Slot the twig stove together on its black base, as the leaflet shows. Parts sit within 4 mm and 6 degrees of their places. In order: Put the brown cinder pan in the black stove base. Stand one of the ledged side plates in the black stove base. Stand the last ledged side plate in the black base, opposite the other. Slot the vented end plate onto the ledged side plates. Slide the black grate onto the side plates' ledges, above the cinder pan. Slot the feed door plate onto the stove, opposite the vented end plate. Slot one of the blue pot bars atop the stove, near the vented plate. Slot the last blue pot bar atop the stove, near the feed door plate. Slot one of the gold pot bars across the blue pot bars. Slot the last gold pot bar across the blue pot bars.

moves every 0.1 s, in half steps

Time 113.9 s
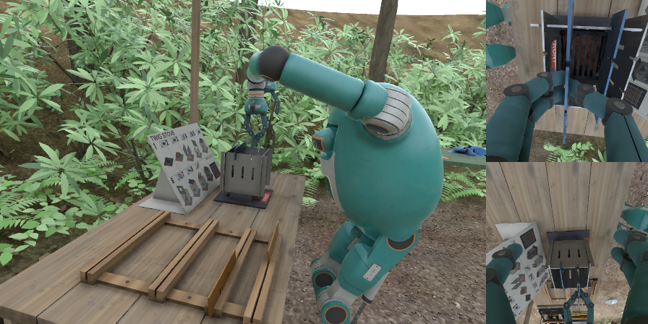C514 R527523606495598480597500475110t500436646i512564647m488563647e599484641 L516544534508600498403508524000t500508644i512494646m488494646e521481460

L500522510
L501512504
hold
hold
hold
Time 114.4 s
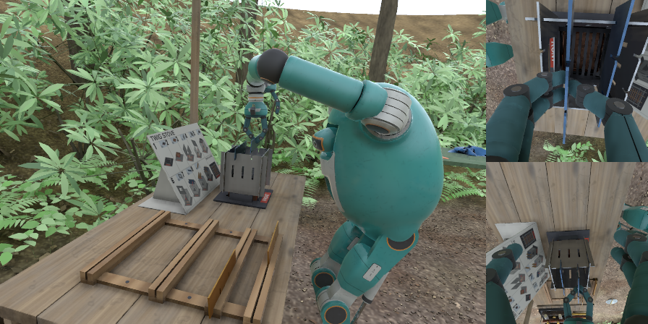C514 R527523606495598480597500475110t500436646i512564647m488563647e599484641 L517546535508600498403508523000t500508644i512494646m488494646e521482462

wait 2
L500502500
L502506499
L504510499
L502510499
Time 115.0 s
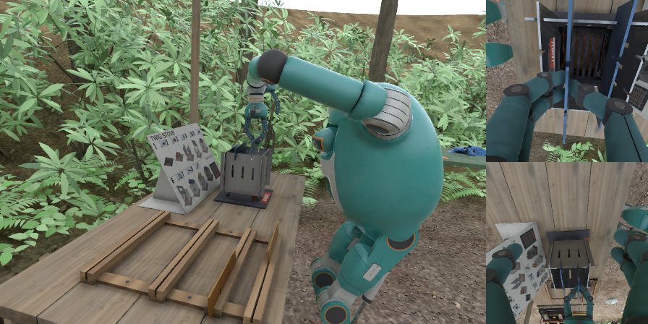C514 R527523606495598480597500475110t500436646i512564647m488563647e599484641 L517547535507600498403508523000t500508644i512494646m488494646e521483462

L500510500
L500508500
L503508500500502500500
L500510500
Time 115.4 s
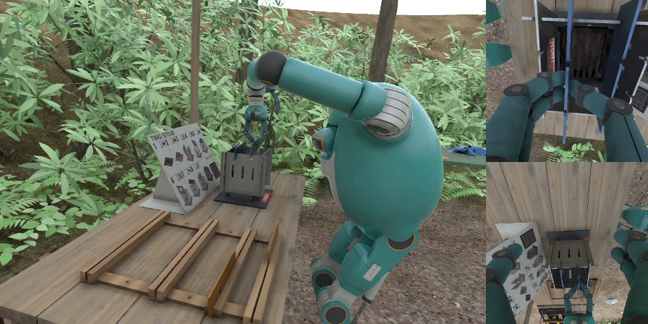C514 R527523606495598480597500475110t500436646i512564647m488563647e599484641 L517549535507600498403508524000t500508644i512494646m488494646e520484462

L500510500
L500508500
L500508500
L500510500
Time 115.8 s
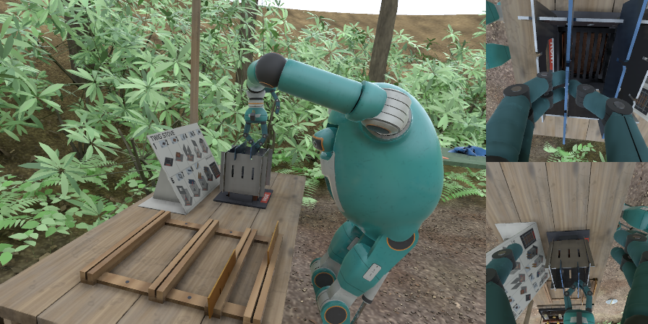C514 R527523606495598480597500475110t500436646i512564647m488563647e599484641 L517552535508600498403508524000t500508644i512494646m488494646e520485462

L500510500
L500508500
L500508500
L500508500
